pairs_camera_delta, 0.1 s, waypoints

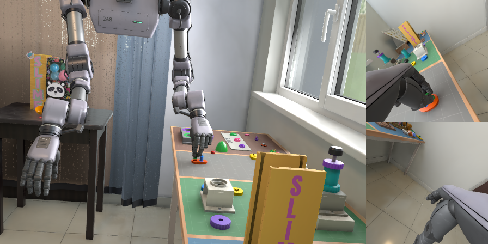R -396 180 1038, -10 97 22, 5 23 -97, 96, tips 15 -12 123, 26 105 124, 5 106 125, -16 106 122, -40 102 103. L 47 120 1347, -10 98 14, -27 -17 95, 0, tips 15 -38 124, 21 -53 126, 5 -54 125, -12 -41 60, -27 -38 55. Base. Camera 450, 10 -97 -22

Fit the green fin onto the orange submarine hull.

R: position x=+0 y=-1 z=+0 | L: position x=+0 y=+2 z=+0 rotation rx=-0.1 ry=+0.7 rz=+0.2 grip=-1 thumb thumb_x=+1 thumb_y=-4 thumb_z=-1 index index_x=-1 index_y=+3 index_z=-1 middle middle_x=+0 middle_y=+1 middle_z=-1 ring ring_x=+0 ring_y=+0 ring_z=+0 little little_x=+0 little_y=+0 little_z=+0 | base forward=+0 left=+0 turn_left=+0.0
